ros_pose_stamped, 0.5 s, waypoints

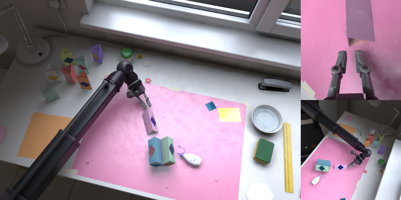R 942 273 29, 10 -81 -58, -83 26 -50, 13. Camera 662 -180 1174, 24 37 -90, 85 -52 1
pose: {position: {x: 0.9417, y: 0.2726, z: 0.0292}, orientation: {x: 0.439, y: -0.773, z: 0.422, w: 0.177}}
gripper: {position: 0.0131}

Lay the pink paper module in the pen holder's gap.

pose: {position: {x: 0.9394, y: 0.2411, z: 0.0256}, orientation: {x: 0.445, y: -0.776, z: 0.418, w: 0.163}}
